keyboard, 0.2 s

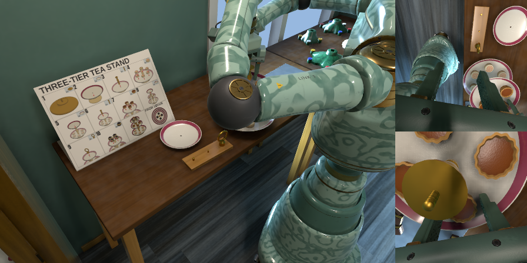R 188 575 956, 1 100 0, -99 1 12, 56. L 102 393 660, 0 100 -1, -45 1 89, 52. Base. Camera 752, 0 67 74, 100 0 0

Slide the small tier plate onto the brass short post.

R> r14
